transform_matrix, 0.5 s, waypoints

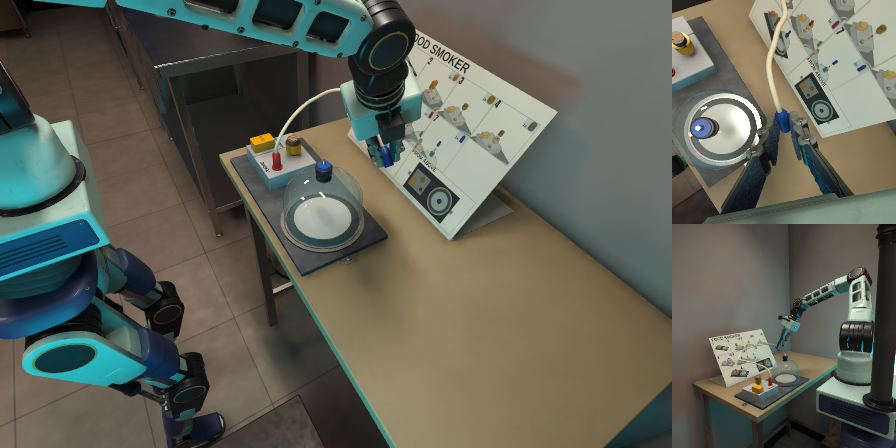R 561 -205 194, 40 26 -88, 90 -30 32, 17. Base. Camera 204 -604 586, 37 56 -74, 86 -51 4
matrix: 0.185 0.898 0.400 0.561 0.916 -0.305 0.260 -0.205 0.355 0.318 -0.879 0.194; gripper: 0.017
base: 0.000 0.000 0.000

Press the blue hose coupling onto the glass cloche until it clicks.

matrix: 0.314 0.769 0.557 0.524 0.702 -0.583 0.410 -0.188 0.640 0.262 -0.722 0.207; gripper: 0.000
